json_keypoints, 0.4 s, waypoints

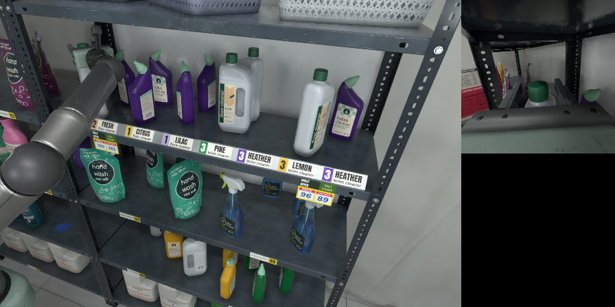R 611 11 1016, 50 86 10, 87 -50 0, 62. Base. Camera -139 -760 1240, 80 27 -54, 34 -94 3
{"arm": {"points": [551.6, -92.0, 1003.6, 575.7, 31.9, 1015.7, 646.9, -9.3, 1016.1]}, "base": [0.0, 0.0, 0.000]}

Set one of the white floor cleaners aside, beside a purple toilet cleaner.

{"arm": {"points": [550.7, -91.6, 1002.4, 575.9, 32.2, 1013.9, 646.7, -9.6, 1014.0]}, "base": [0.1, -0.4, 0.000]}
